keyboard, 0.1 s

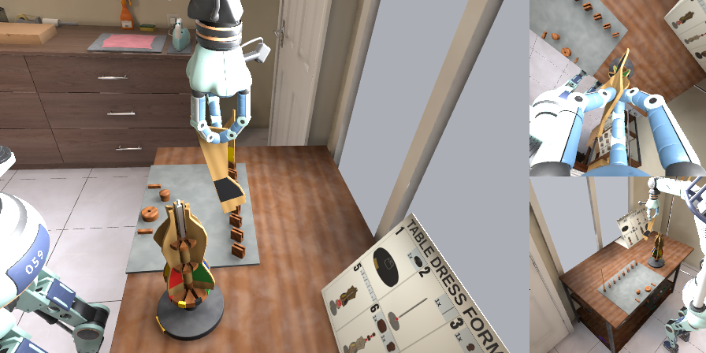R -58 276 469, -3 100 9, 31 9 -95, 1, tips 0 -11 146, 5 5 145, -5 5 145. Base. Camera 717, 4 61 79, 100 -7 0

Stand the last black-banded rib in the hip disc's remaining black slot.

> d1 r9 s22 e7 j1 z11
